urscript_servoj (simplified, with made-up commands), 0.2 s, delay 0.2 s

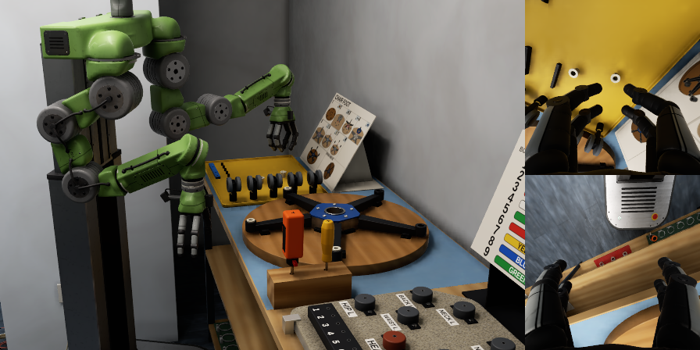R joints -5 -65 67 111 118 150 33, 266 -180 52, 0 0 -100, 0 100 0, 126, tips 18 -74 147, 18 74 147, -18 74 147, -18 -74 147. L joints 49 0 82 28 68 -150 -111, 396 529 121, 3 -11 -99, 60 80 -7, 30, tips 18 23 147, 18 -23 147, -18 -23 147, -18 22 147. Torso joints 667. Base. Camera 752 -1745 782, -18 93 -32, 98 18 -1
right: servoj([-0.0883, -1.1266, 1.1753, 1.9334, 2.0593, 2.6221, 0.5769])
right: rq_move(0)
right: set_thumb([0.018, -0.074, 0.147])
right: set_index([0.018, 0.074, 0.147])
right: set_middle([-0.018, 0.074, 0.147])
right: set_ring([-0.018, -0.074, 0.147])
left: servoj([0.8611, 0.0077, 1.4376, 0.4805, 1.1892, -2.6244, -1.9451])
left: rq_move(194)
left: set_thumb([0.018, 0.023, 0.147])
left: set_index([0.018, -0.023, 0.147])
left: set_middle([-0.018, -0.023, 0.147])
left: set_ring([-0.018, 0.022, 0.147])
set_torso([0.667])
set_base([0.000, 0.000, 0.0000])

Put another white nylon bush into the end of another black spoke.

right: servoj([-0.0871, -1.1271, 1.1749, 1.9344, 2.0598, 2.6216, 0.5760])
left: servoj([0.9688, 0.0306, 1.4152, 0.4799, 1.1901, -2.6364, -1.9986])
left: set_ring([-0.018, 0.023, 0.147])
set_base([0.010, -0.017, -0.0407])
